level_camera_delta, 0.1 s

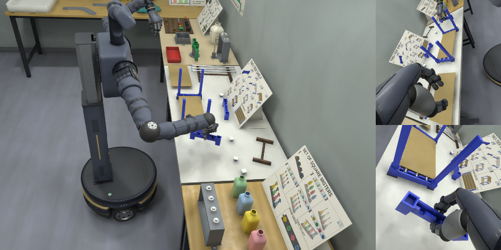R 185 1131 1292, 1 100 0, 29 0 96, 15, tips 15 30 124, 25 59 126, 7 60 126, -10 41 57, -22 41 52. L -165 884 2058, 1 100 0, -64 1 77, 28, tips 15 -26 124, 23 -68 125, 7 -68 126, -10 -40 66, -21 -39 60. Base. Camera 1222, 5 63 77, 100 -8 0

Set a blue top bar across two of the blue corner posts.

R500477503500498500485t502517495i498492497m499492497r500502499l500501499 L500500500500500500499t500500500i500500500m501500500r500500500l501500499 B500500500
